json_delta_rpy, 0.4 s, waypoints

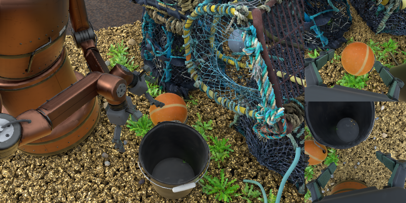R 620 -64 338, 6 2 -100, 24 -97 0, 138. L 556 258 247, 34 54 -77, 73 -67 -15, 138. Camera 1103 -532 1243, -40 54 -74, 85 52 -8

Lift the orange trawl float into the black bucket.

{"right": {"position": {"x": -26.5, "y": 26.9, "z": 10.1}, "rotation": {"roll": 0.2, "pitch": -2.5, "yaw": 10.9}}, "left": {"position": {"x": -13.3, "y": 9.9, "z": -0.2}, "rotation": {"roll": 2.3, "pitch": 7.7, "yaw": -18.9}}}
